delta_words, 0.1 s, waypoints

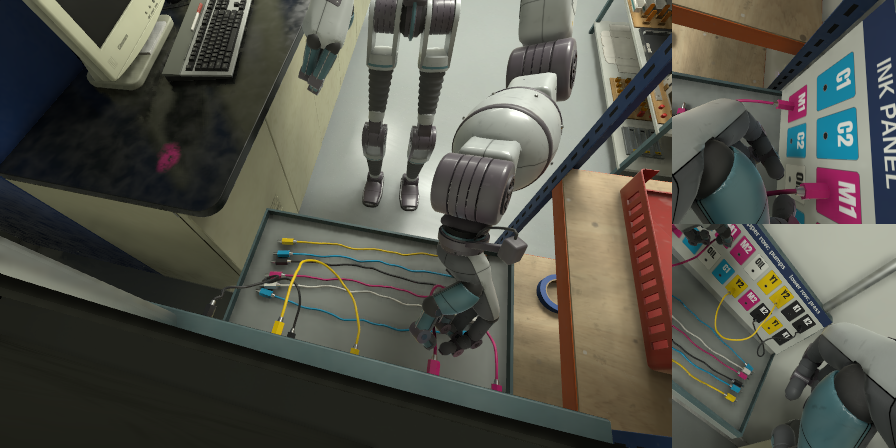R -62 405 511, -31 95 1, -24 -7 -97, 17, tips 24 32 133, 26 84 135, 8 54 92. L 105 543 66, -59 51 -62, -72 -68 13, 9, tips 25 -37 133, 26 -79 134, 9 -55 89. Base. Camera 1539, -7 88 46, 100 7 0

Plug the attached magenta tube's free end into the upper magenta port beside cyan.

R up 1 tipaway 0 open 1t500500500i500500500m500500500 L up 1 tipaway 0 open 11t499507500i499493501m500501503 B500500500
